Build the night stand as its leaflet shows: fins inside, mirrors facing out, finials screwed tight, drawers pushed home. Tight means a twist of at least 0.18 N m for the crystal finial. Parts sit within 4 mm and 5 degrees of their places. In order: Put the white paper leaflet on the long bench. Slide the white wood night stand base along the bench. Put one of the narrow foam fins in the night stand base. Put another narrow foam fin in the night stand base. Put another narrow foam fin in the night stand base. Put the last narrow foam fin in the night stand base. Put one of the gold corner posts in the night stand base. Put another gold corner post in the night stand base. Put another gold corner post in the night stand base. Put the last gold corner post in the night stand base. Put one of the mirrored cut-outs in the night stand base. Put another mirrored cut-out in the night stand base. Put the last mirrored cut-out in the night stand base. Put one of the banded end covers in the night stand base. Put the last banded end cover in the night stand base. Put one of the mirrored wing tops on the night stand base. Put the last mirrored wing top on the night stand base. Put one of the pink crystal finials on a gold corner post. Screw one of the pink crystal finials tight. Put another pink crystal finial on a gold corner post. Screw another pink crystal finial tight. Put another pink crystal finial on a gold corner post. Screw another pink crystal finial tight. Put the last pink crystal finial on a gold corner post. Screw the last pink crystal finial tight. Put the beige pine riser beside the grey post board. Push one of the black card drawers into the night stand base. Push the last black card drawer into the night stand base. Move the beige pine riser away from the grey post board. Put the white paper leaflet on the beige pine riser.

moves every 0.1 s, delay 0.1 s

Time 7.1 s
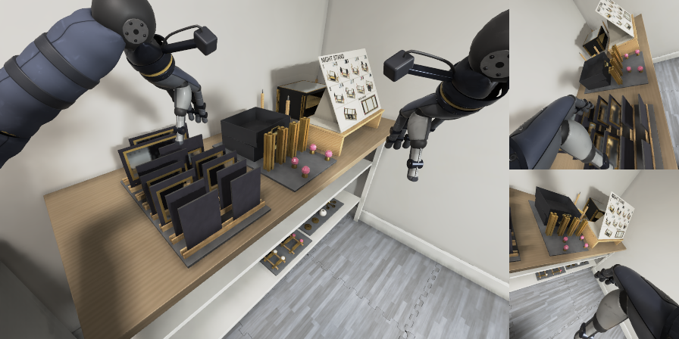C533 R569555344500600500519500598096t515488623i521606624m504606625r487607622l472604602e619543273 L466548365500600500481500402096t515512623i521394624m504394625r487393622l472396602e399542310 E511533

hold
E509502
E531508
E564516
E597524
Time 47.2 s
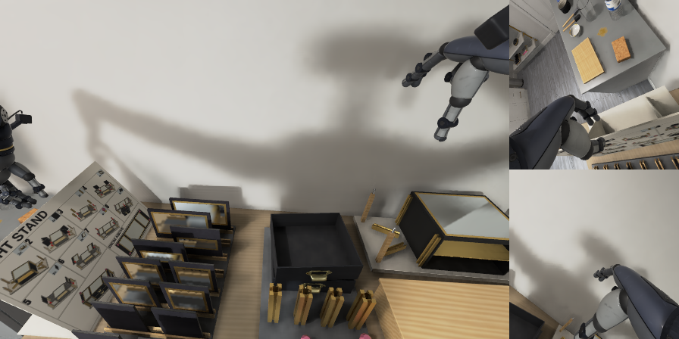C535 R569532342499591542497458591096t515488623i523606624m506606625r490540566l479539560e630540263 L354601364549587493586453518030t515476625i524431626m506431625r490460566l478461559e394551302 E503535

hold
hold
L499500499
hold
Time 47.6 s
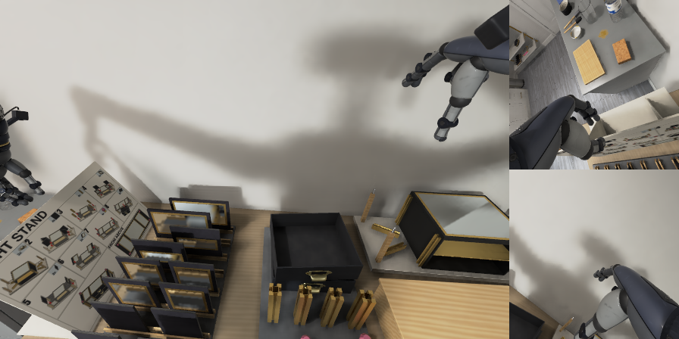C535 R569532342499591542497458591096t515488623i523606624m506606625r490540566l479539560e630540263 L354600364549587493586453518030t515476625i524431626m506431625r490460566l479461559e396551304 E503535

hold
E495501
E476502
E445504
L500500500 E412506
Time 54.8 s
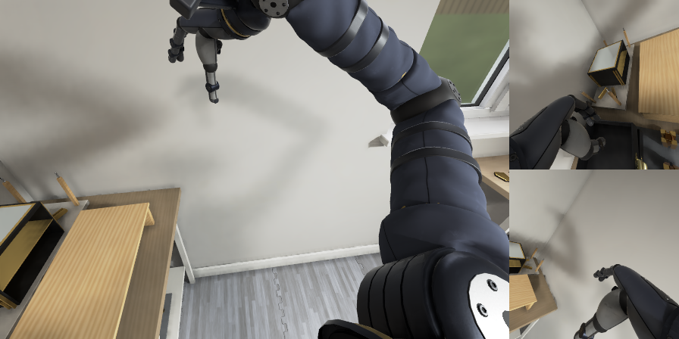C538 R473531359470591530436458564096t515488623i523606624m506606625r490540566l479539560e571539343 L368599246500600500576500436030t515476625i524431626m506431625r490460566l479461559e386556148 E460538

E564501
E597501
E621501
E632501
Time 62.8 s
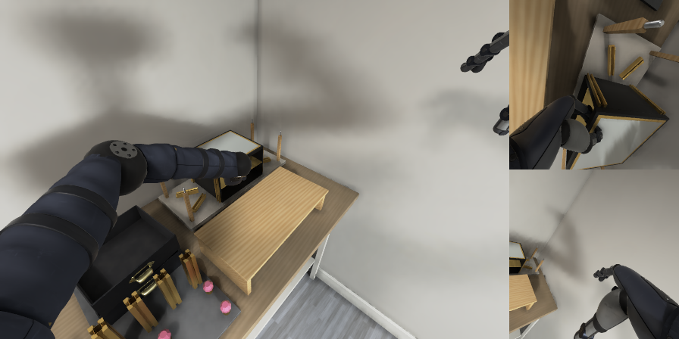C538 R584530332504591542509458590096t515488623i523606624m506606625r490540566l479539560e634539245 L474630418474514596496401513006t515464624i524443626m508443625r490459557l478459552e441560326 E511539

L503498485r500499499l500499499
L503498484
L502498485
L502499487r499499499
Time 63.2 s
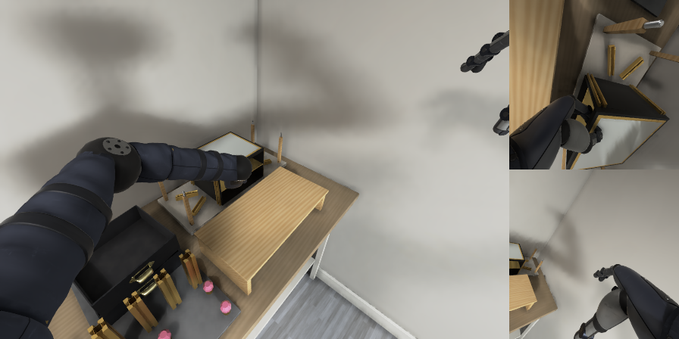C538 R584530332504591542509458590096t515488623i523606624m506606625r490540566l479539560e634539246 L474630414474514596496401513006t515464624i524443626m508442625r490458556l478458551e438559326 E511539

L502499487
L502499487
L502499488
L502500491
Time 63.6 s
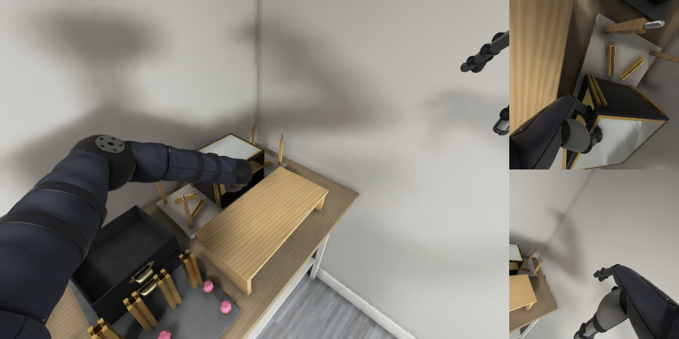C538 R584530332504591542509458590096t515488623i523606624m506606625r490540566l479539560e634539245 L475630410474514596496401513006t515464624i524443626m508442625r489458556l478458551e437558326 E511539

hold
hold
L502499494
L502499492
L502500492
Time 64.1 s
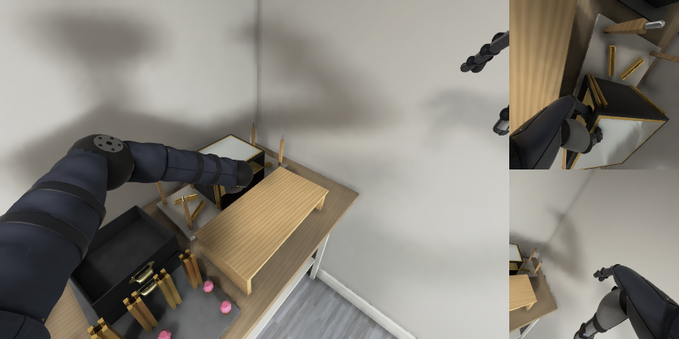C538 R584530332504591542509458590096t515488623i523606624m506606625r490540566l479539560e634539245 L475630409474514596496401513006t515464624i524443626m508443625r489458556l478458551e436558326 E511539

hold
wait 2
Lt503477491i498513495m498511495
Lt501492498i499504499m499504499
Lt500501500i500499500m500499500
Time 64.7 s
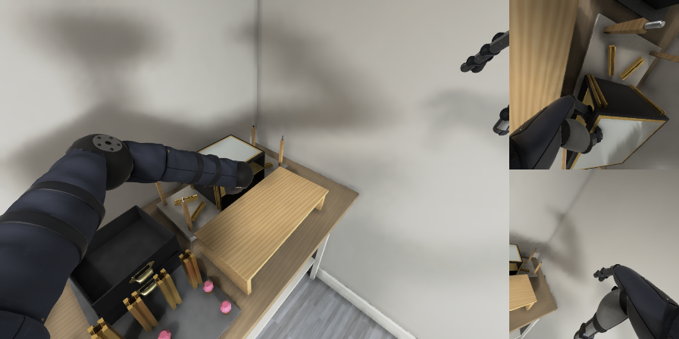C538 R584530332504591542509458590096t515488623i523606624m506606625r490540566l479539560e634539245 L475630408474513596496401513007t515465625i525443626m507442625r489458556l478458551e436558326 E511539

L501499496t500502500i499498500m501498500
Lt500502499i500497499m501497499
Lt500503499i500496499m500496499
Lt500510500i500488500m500488500r500500503l501502502
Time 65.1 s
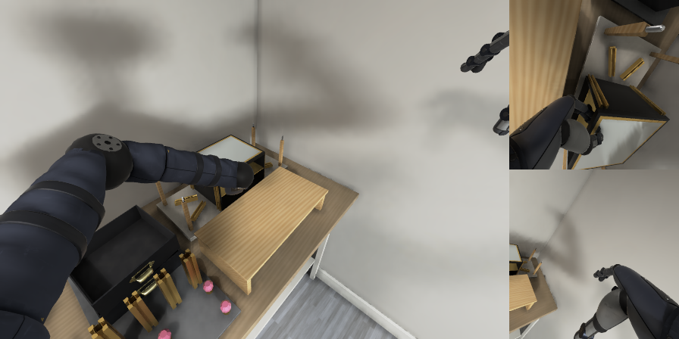C538 R584530332504591542509458590096t515488623i523606624m506606625r490540566l479539560e633539246 L475630408474514596496401513014t515468624i524439625m508439625r489458556l478458551e436557327 E511539

Lt500511500i500488500m499489500r500501504l500501503
Lr500502507l501502506
Lt500504500r500500504l500501504
Lr500500504
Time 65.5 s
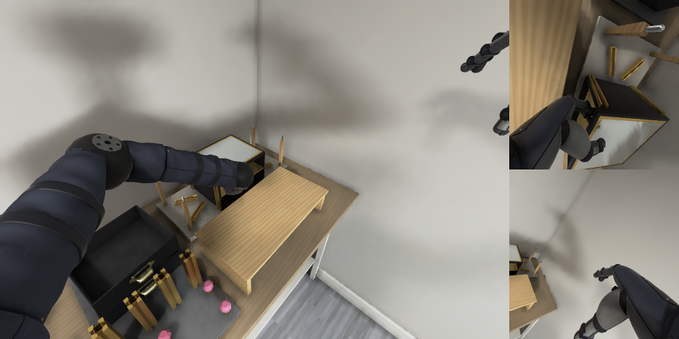C538 R584530332504591542509458590096t515488623i523606624m506606625r490540566l479539560e633539246 L475630408474514596496401513035t515478624i524427625m507428625r490459562l478461556e436557327 E511539

Ll500500502
L500500499r500500502
L502498492r500500502l501500502e499494500
L504496484e497491499
L506493476r500501501e494490499
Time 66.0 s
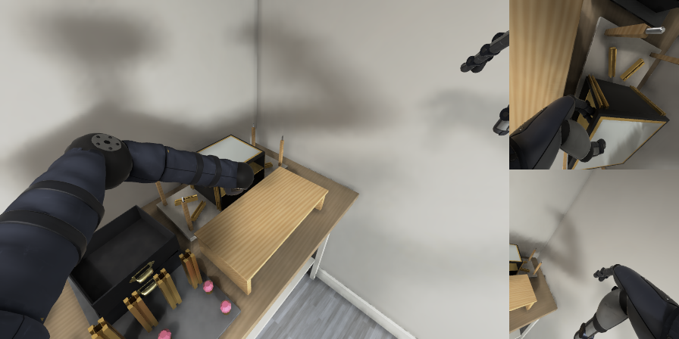C538 R584530332504591542509458590096t515488623i523606624m506606625r490540566l479539560e634539246 L476630406474514596496401513036t515479624i524427625m507428625r490459565l478461558e436557326 E511539

L507491471e494490499
L508485471e495487499
L507482474e494484498
L506482480
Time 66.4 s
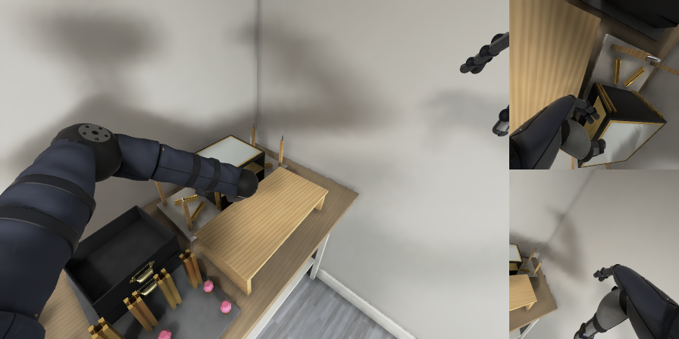C538 R584531332504591542509458590096t515488623i523606624m506606625r490540566l479539560e634539246 L479625393474514596496401513036t515479624i524427625m507428625r490460566l479461559e433550326 E511539

L504487484
L502492491
hold
hold
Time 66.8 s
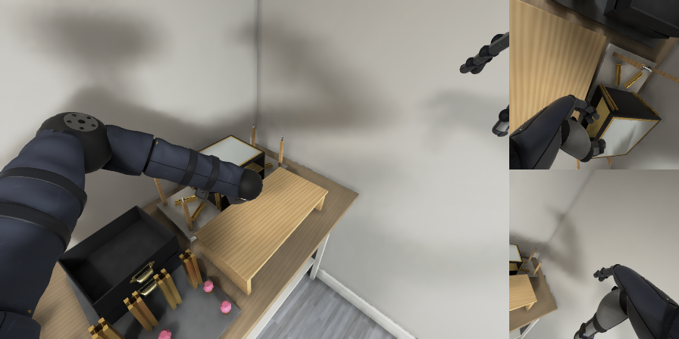C538 R584531332504591542509458590096t515488623i523606624m506606625r490540566l479539560e634539246 L480620388474514596496401513036t515479624i524427625m507428625r490460566l479461559e432548326 E511539

hold
L501492500
L500482500
L500469500
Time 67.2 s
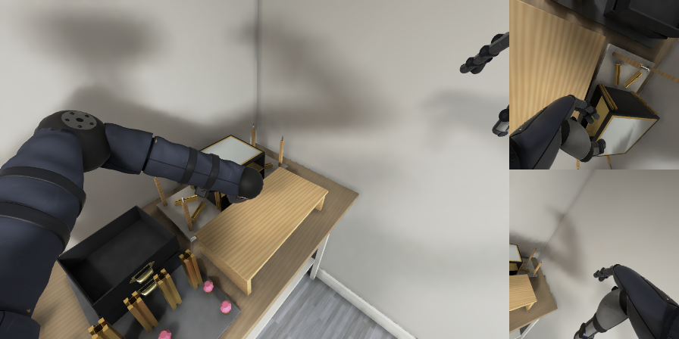C538 R584531332504591542509458590096t515488623i523606624m506606625r490540566l479539560e633539246 L480616388474514596496401513036t515479624i524427625m507428625r490460566l479461559e431546325 E511539

L500460499
L499450500
L499445500e492470491
L500442500e494467489
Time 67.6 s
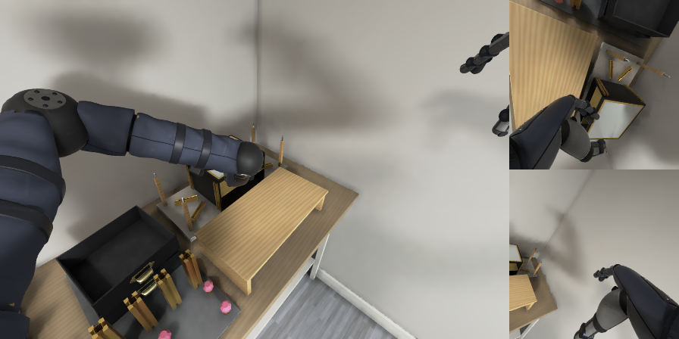C538 R584531332504591542509458590096t515488623i523606624m506606625r490540566l479539560e634539246 L480599388474514596496401513036t515479624i524427625m507428625r490460566l479461559e428538323 E511539

L501442500
L500447500
L500454500
L500466500
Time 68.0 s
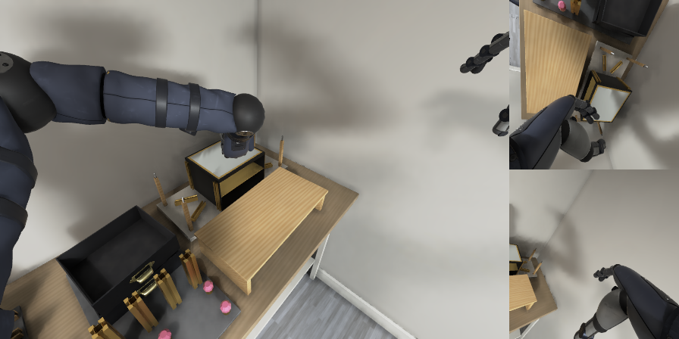C538 R584531332504591542509458590096t515488623i523606624m506606625r490540566l479539560e633539246 L480576388474514596496401513036t515479624i524427625m507428625r490460566l479461559e425526319 E511539

L500477501
L500489501
L500496500
hold
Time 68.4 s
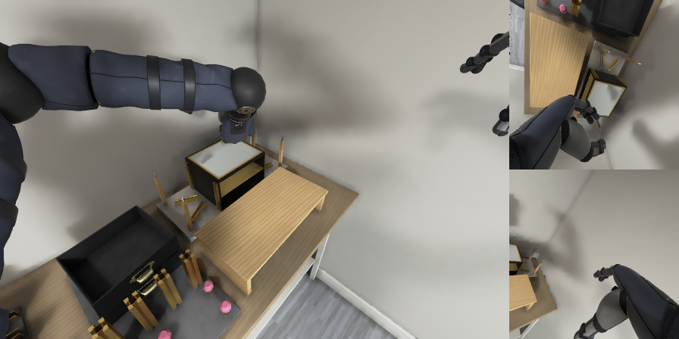C538 R584531332504591542509458590096t515488623i523606624m506606625r490540566l479539560e633539246 L480567388474514596496401513036t515479624i524427625m507428625r490460566l479461559e425522317 E511539

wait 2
B500500503
B500500508
B500500514
B500500521
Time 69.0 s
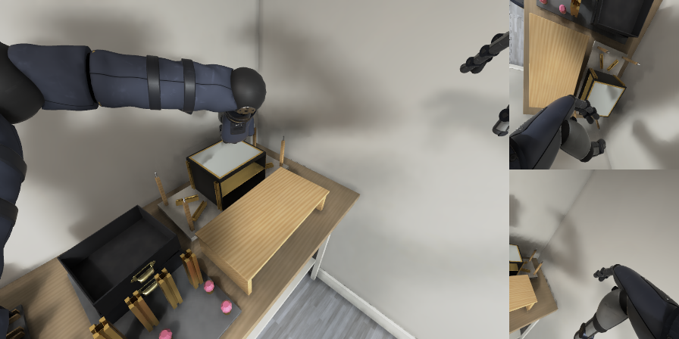C538 R583531332504591542509458590096t515488623i523606624m506606625r490540566l479539560e633539247 L480567388474514596496401513036t515479624i524427625m507428625r490460566l479461559e424522316 E511539

B500500527
R498500501 L498500500 B500500533
B500500538
B500500543
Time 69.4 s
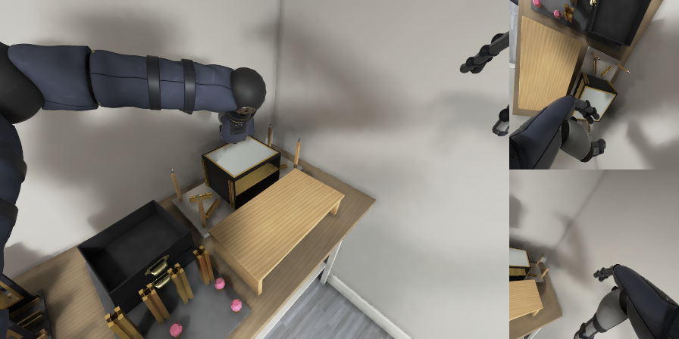C538 R583531332504591542509458590096t515488623i523606624m506606625r490540566l479539560e633539248 L480567388474514596496401513036t515479624i524427625m507428625r490460566l479461559e423522315 E511539

L499500500 B500500548
B500500553
B500500558
B500500562
